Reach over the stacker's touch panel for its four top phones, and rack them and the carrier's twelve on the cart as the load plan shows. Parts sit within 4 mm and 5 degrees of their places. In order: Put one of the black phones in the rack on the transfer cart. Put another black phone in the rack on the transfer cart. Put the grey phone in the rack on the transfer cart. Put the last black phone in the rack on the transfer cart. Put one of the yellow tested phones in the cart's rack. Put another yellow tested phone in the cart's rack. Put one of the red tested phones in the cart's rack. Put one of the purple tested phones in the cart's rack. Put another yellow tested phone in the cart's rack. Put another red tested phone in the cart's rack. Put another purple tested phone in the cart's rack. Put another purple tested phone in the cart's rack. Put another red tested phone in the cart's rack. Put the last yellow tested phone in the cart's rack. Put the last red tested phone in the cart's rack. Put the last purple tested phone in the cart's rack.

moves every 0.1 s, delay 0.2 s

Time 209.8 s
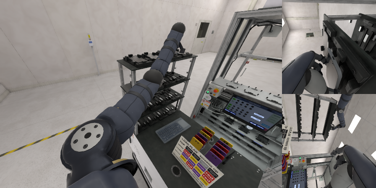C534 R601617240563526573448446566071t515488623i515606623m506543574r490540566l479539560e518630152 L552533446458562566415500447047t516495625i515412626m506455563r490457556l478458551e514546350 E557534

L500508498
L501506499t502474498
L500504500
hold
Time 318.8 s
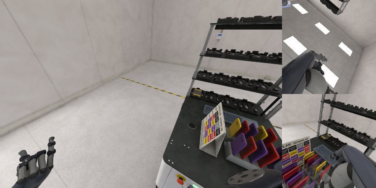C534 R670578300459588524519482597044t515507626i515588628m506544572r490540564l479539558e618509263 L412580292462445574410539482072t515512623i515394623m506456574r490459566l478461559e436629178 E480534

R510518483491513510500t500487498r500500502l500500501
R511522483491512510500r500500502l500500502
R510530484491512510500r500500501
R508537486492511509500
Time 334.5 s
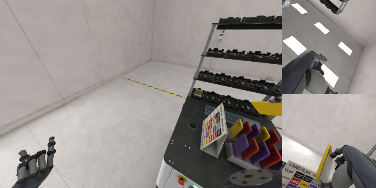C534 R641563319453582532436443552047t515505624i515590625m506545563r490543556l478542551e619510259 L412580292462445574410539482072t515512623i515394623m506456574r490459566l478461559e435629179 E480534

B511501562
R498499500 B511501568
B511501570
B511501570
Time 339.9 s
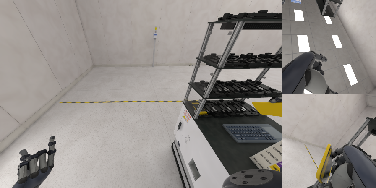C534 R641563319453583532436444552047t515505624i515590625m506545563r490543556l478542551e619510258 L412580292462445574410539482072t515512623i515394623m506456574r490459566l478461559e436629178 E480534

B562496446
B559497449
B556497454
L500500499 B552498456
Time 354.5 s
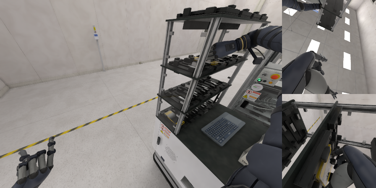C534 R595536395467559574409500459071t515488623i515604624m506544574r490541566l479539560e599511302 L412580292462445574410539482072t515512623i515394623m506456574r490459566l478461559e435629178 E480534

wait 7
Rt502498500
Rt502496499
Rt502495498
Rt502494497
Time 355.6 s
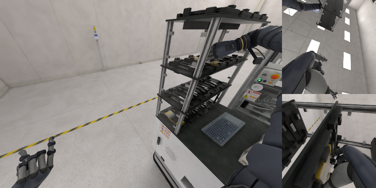C534 R595536395467559573409500459071t515488622i515604624m506544574r490541566l479539560e599511302 L412580292462445574410539482072t515512623i515394623m506456574r490459566l478461559e436629178 E480534

Rt501495498
Rt501497499
Rt501499500
Rt502501500
hold
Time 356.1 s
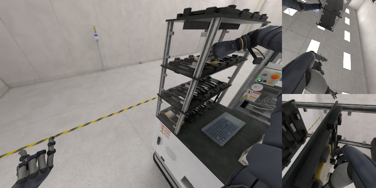C534 R595536395467559573409500459077t515482620i515604624m506544574r490541566l479539560e599511302 L412580292462445574410539482072t515512623i515394623m506456574r490459566l478461559e436629178 E480534

Rt502501500
Rt502502500
hold
hold
Rt501500501
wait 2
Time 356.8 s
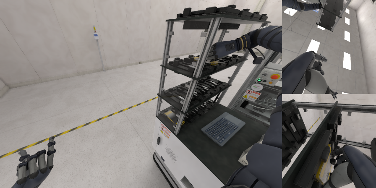C534 R595536395467559574409500459076t514483619i515604624m506544574r490541566l479539560e599511302 L412580292462445574410539482072t515512623i515394623m506456574r490459566l478461559e436629178 E480534

Rt502500500
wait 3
R500499500
R501498499t502500500
R504490494
R510480485
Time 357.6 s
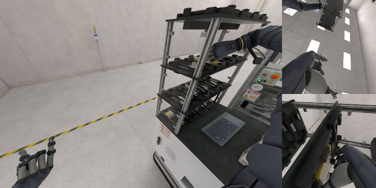C534 R595536395467559574409500459075t515484620i515604624m506544574r490541566l479539560e599511302 L412580292462445574410539482072t515512623i515394623m506456574r490459566l478461559e436629178 E480534

R518480471t500502502e509487478
R526488459t499504502e515485466
R530493452500500501500t499503502e519487460
R531494452499501502500
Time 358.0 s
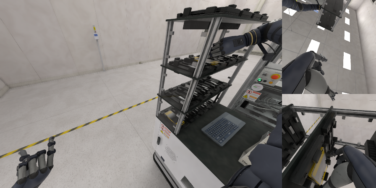C534 R599530388467559574409500459074t516484621i515604624m506544574r490541566l479539560e601508297 L412580292462445574410539482072t515512623i515394623m506456574r490459566l478461559e436629178 E480534

R527492463495504504500
R521490476491508507500
R515489490488511510500
R510489498488511511500
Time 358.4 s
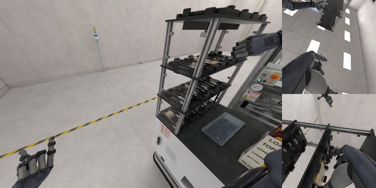C534 R611527370467560573408496462071t515487623i515604624m506544574r490541566l479539560e608504282 L412580292462445574410539482072t515512623i515394623m506456574r490459566l478461559e435629179 E480534

R508491502488512511500
R508493502489512511500
R509495501489512511500
R509496500489512511500
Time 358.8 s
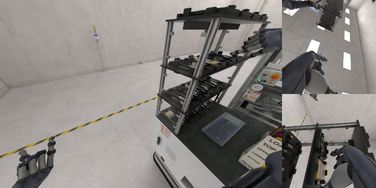C534 R617522367469567568405476480071t515487623i515604624m506544574r490541566l479539560e610505281 L412580292462445574410539482072t515512623i515394623m506456574r490459566l478461559e436629178 E480534

R510498500490513510500
R510499500490513510500
R510502499490513511500
R510504498490513511500
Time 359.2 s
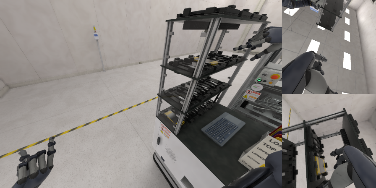C534 R621521367470572562408460502071t515487623i515604624m506544574r490541566l479539560e611506280 L412580292462445574410539482072t515512623i515394623m506456574r490459566l478461559e436629178 E480534

R511506498490513510500e500496493
R511507498490513510500
R511510498490513510500
R512511497490513510500
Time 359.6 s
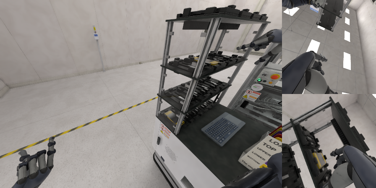C534 R625523366469577556419448526071t515487623i515604624m506544574r490541566l479539560e612506277 L412580292462445574410539482072t515512623i515394623m506456574r490459566l478461559e435629178 E480534

R513513497490513510500
R513514497490513510500
R511514497491512508500
R509511497492510506500
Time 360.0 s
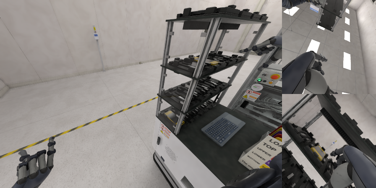C534 R631528365467580551435442549071t515487623i515604624m506544574r490541566l479539560e612505274 L412580292462445574410539482072t515512623i515394623m506456574r490459566l478461559e436629178 E480534

R505507498495506504500
hold
hold
hold
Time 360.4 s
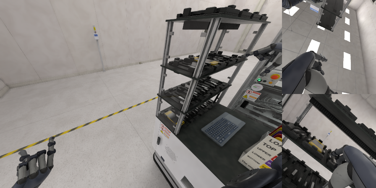C534 R635533363466582546449442564071t515487623i515604624m506544574r490541566l479539560e612504272 L412580292462445574410539482072t515512623i515394623m506456574r490459566l478461559e436629178 E480534

R500499500
R500495500e498494501 L500496500e500496500
R500488500e498487501 L500489500e500488500
R500481500e499480500 L500480500e500481500
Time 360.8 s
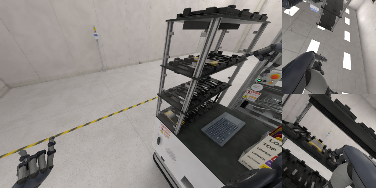C534 R635533363466582546449442564071t515487623i515604624m506544574r490541566l479539560e612504272 L412580292462445574410539482072t515512623i515394623m506456574r490459566l478461559e435629178 E480534

R500475500e499477500 L499475499e499478500
R500473500e499477500 L499473499e498478500
R499474500e499478500 L500475500e498479500
R499479500e500479499 L500479500e500479500
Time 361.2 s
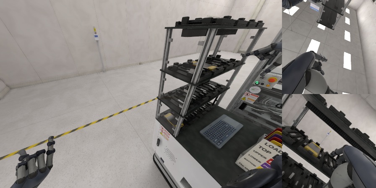C534 R635532363466582546449442564071t515487623i515604624m506544574r490541566l479539560e612505272 L412579292462445574410539482072t515512623i515394623m506456574r490459566l478461559e435630178 E480534

R500480500e500478499 L500480500e501479500
R500483500e500479499 L500483500e503479500
R500490500e500484499 L501490500e503484500
hold
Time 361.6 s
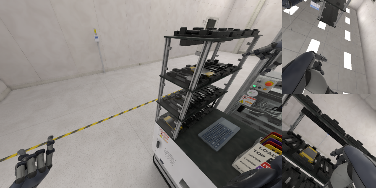C534 R635531363466582546449442564071t515487623i515604624m506544574r490541566l479539560e612505272 L412579292462445574410539482072t515512623i515394623m506456574r490459566l478461559e435630178 E480534

hold
R500500500
hold
hold
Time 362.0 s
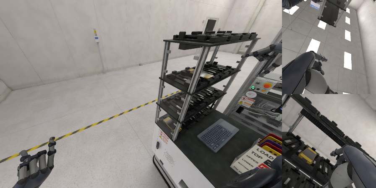C534 R635533363466582546449442564071t515487623i515604624m506544574r490541566l479539560e612504272 L412581292461445574410539482072t515512623i515394623m506456574r490459566l478461559e436629178 E480534

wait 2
B496500503
B492500508
B487500513
B482500518
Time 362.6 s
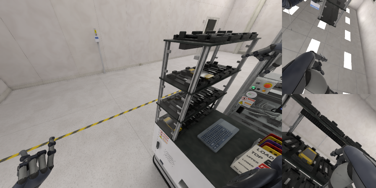C535 R635533363466582546449443564071t515487623i515604624m506544574r490541566l479539560e612504272 L412580292462445574410539482072t515512623i515394623m506456574r490459566l478461559e436629178 E480534

B476499523
R500499499 L499499498 B472499528
B467499531
B463499534
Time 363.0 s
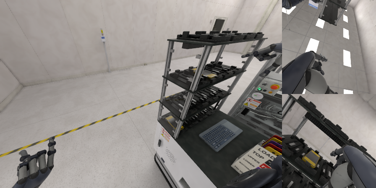C534 R635533363466582546449443564071t515487623i515604624m506544574r490541566l479539560e612504272 L412580292462445574410539482072t515512623i515394623m506456574r490459566l478461559e435629180 E480534

R500500499 B459498539
L501500498 B455498543
B450498545
R500499499 B447498548
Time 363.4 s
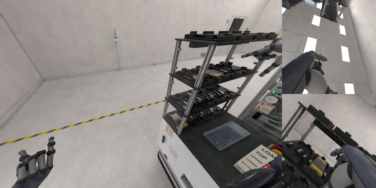C534 R634533364466582546449443564071t515487623i515604624m506544574r490541566l479539560e612504273 L412580292462445574410539482072t515512623i515394623m506456574r490459566l478461559e434629181 E480534

B443497553
B440497557
L500499499 B437496558
B435496560
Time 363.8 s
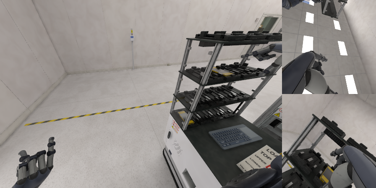C534 R634533364466582546449443564071t515487623i515604624m506544574r490541566l479539560e612504273 L412580291462445574410539482072t515512623i515394623m506456574r490459566l478461559e434629182 E480534

B432496562
B430496563
R501500499 B428495566
B427495568
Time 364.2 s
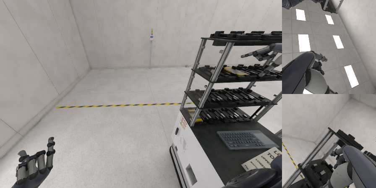C534 R634533364466582546449443564071t515487623i515604624m506544574r490541566l479539560e612504273 L412580291462445574410539482072t515512623i515394623m506456574r490459566l478461559e434629183 E480534

B425495568
B425495569
B424495570
B424495570
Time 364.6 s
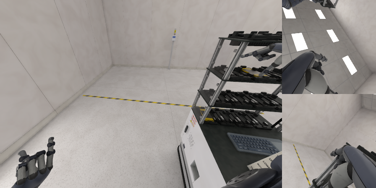C534 R634533364466582546449443564071t515487623i515604624m506544574r490541566l479539560e612504273 L412580291462445574410539482072t515512623i515394623m506456574r490459566l478461559e434629183 E480534

B424495570
B424494570
B425495569
B427495567
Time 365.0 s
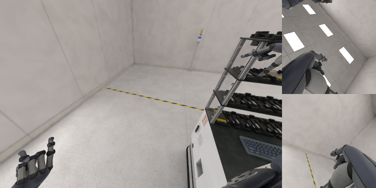C534 R634533364466582546449443564071t515487623i515604624m506544574r490541566l479539560e612504274 L412580291462445574410539482072t515512623i515394623m506456574r490459566l478461559e433629184 E480534

B428495566
B429495565
B431495562
B434495560
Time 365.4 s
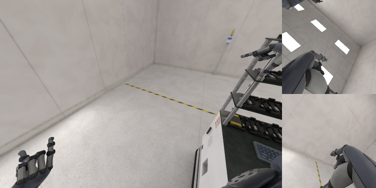C534 R634533364466582546449443564071t515487623i515604624m506544574r490541566l479539560e612504273 L412580291462445574410539482072t515512623i515394623m506456574r490459566l478461559e434629183 E480534

B437496557
B440496553
B443496551
B446497548
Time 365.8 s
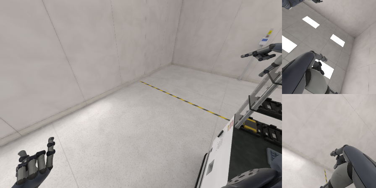C534 R634533364466582546449443564071t515487623i515604624m506544574r490541566l479539560e612504274 L412580291462445574410539482072t515512623i515394623m506456574r490459566l478461559e434629183 E480534

B449497543
B453498540
B458498536
R501501501 B462498532
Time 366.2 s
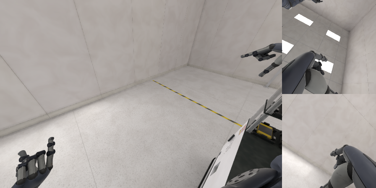C534 R634533364466582546449442564071t515487623i515604624m506544574r490541566l479539560e612504273 L412580291462445574410539482072t515512623i515394623m506456574r490459566l478461559e434629182 E480534

B466499528
L500501502 B471499522
B476499518
R500500501 B481499515
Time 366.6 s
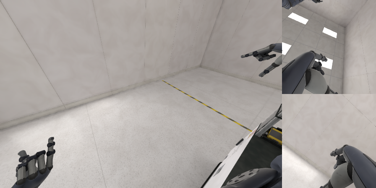C534 R634533364466582546449443564071t515487623i515604624m506544574r490541566l479539560e612504273 L412580291462445574410539482072t515512623i515394623m506456574r490459566l478461559e435629180 E480534

R500500501 L500500502 B485499510
B490500507
B495500503
hold
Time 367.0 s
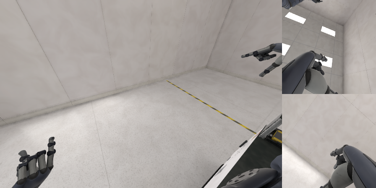C534 R634533364466582546449442564071t515487623i515604624m506544574r490541566l479539560e612504273 L412580292462445574410539482072t515512623i515394623m506456574r490459566l478461559e435629179 E480534

hold
hold
hold
hold
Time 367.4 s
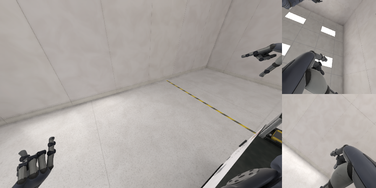C534 R634533363466582546449443564071t515487623i515604624m506544574r490541566l479539560e612504272 L412580292462445574410539482072t515512623i515394623m506456574r490459566l478461559e436629178 E480534

hold
hold
R500500500
hold
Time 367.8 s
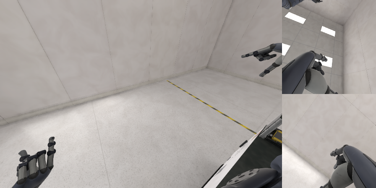C534 R634533364466582546449442564071t515487623i515604624m506544574r490541566l479539560e612504272 L412580292462445574410539482072t515512623i515394623m506456574r490459566l478461559e436629178 E480534

hold
hold
B499500497
B494500488
B488500474
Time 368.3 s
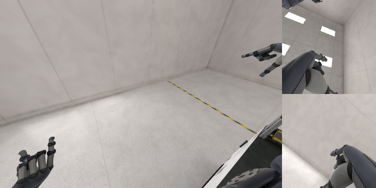C534 R635533363466582546449442564071t515487623i515604624m506544574r490541566l479539560e612504272 L412580292462445574410539482072t515512623i515394623m506456574r490459566l478461559e436629178 E480534

R502499497 B482501459
R504499494 L503498497 B477501446
B472502436
B468502428
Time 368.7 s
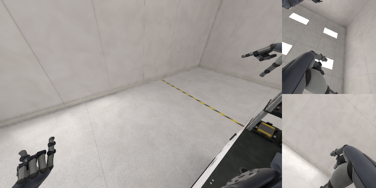C535 R635533363466582546449443564071t515487623i515604624m506544574r490541566l479539560e611504275 L412580292462445574410539482072t515512623i515394623m506456574r490459566l478461559e436629177 E480534

R500499498 B465503422
L499500499 B464503420
B464503420
B464503423
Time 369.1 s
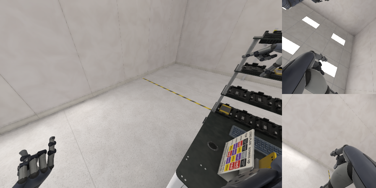C534 R635533363466582546449443564071t515487623i515604624m506544574r490541566l479539560e610504277 L412580292462445574410539482072t515512623i515394623m506456574r490459566l478461559e436629178 E480534

B466503427
B470503435
B475502445
B480502458
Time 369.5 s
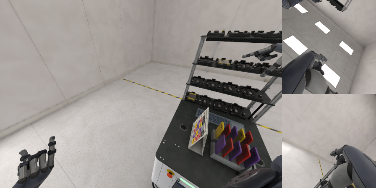C534 R635533363466582546449442564071t515487623i515604624m506544574r490541566l479539560e610504276 L412580292462445574410539482072t515512623i515394623m506456574r490459566l478461559e436629179 E480534

R497500504 B485501470
R497500504 L498501501 B491501484
R497500504 L498501500
R497500503 L498501501
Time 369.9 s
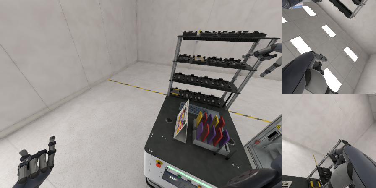C534 R635533363466582547449442564071t515487623i515604624m506544574r490541566l479539560e611504274 L412580292461445574410539482072t515512623i515394623m506456574r490459566l478461559e435629179 E480534

hold
hold
hold
hold
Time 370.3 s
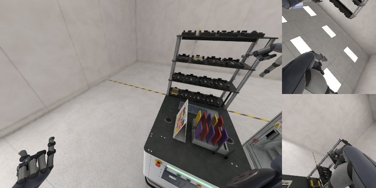C534 R635533363466582546449443564071t515487623i515604624m506544574r490541566l479539560e612504272 L412580292461445574410539482072t515512623i515394623m506456574r490459566l478461559e436629178 E480534

hold
hold
hold
hold
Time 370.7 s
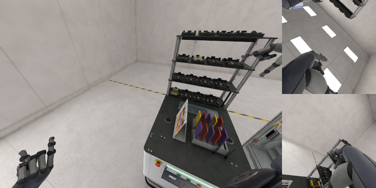C534 R635533363466582546449442564071t515487623i515604624m506544574r490541566l479539560e612504272 L412580292462445574410539482072t515512623i515394623m506456574r490459566l478461559e435629178 E480534

R497508503496503503500
R494517508492507506500
R493524511490509508500
R494526512489510509500
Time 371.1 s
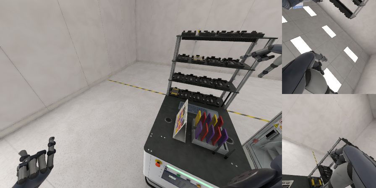C534 R634535365465583544453444568071t515487623i515604624m506544574r490541566l479539560e612504273 L412580292462445574410539482072t515512623i515394623m506456574r490459566l478461559e435629178 E480534

R498529509488511509500
R503530504488512509500
R508532499488513508500
R512533497489513507500e499502507
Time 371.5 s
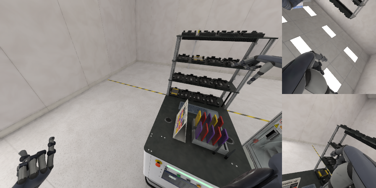C534 R632547368460584536471451582071t515487623i515604624m506544574r490541566l479539560e610503275 L412580292461445574410539482072t515512623i515394623m506456574r490459566l478461559e436629178 E480534

R515534495489513507500e501505509
R517536494488513508500e503508509
R517538494488513508500e505511509
R518540493488512507500e506513511
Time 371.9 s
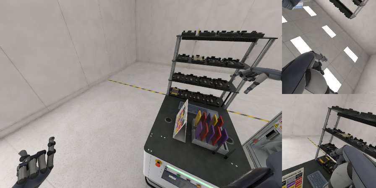C534 R637561367456585529493464593071t515487623i515604624m506544574r490541566l479539560e610504278 L412580292461445574410539482072t515512623i515394623m506456574r490459566l478461559e436629178 E480534

R518542492488512507500e507515512
R519544492488512507500e508518512
R518546492488512508500e509523513
R519548492488512508500
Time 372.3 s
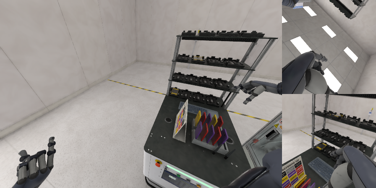C534 R645579363451584523514482597071t515487623i515604624m506544574r490541566l479539560e613510283 L412580292462445574410539482072t515512623i515394623m506456574r490459566l478461559e436629178 E480534

R519550491487512508500
R518550491488511507500
R515550493490509506500
R510549495492508505500
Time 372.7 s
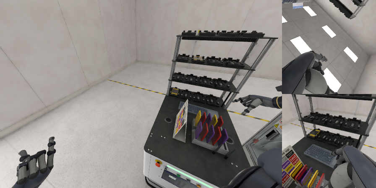C534 R653600359444581516532503595071t515487623i515604624m506544574r490541566l479539560e617521288 L412580292462445574410539482072t515512623i515394623m506456574r490459566l478461559e436629178 E480534

R504547498494505503500
R499544500497503501500
R496539502
R495532502500501500500
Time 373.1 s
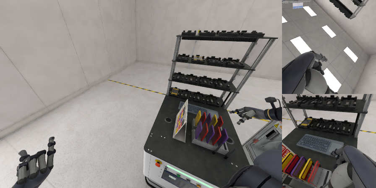C534 R656620358440579513540515590071t515487623i515604624m506544574r490541566l479539560e622537290 L412580292462445574410539482072t515512623i515394623m506456574r490459566l478461559e435629178 E480534

R497519501
hold
R499499501
hold
